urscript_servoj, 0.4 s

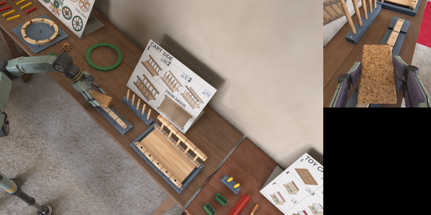R joints -53 73 67 126 87 75 4, 650 -187 60, 19 -66 -73, -96 -27 0, 61. Torso joints 542. Base. Camera 128 -698 1213, 50 17 -85, 56 -81 17
servoj([-0.9261, 1.2764, 1.1691, 2.2048, 1.5270, 1.3128, 0.0697])
rq_move(126)
set_torso([0.542])
set_base([0.000, 0.000, 0.0000])

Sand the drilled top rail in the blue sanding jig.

servoj([-0.6690, 1.3525, 1.2290, 2.1840, 1.6886, 1.2321, -0.1798])
rq_move(145)
set_base([0.000, 0.000, -0.0001])
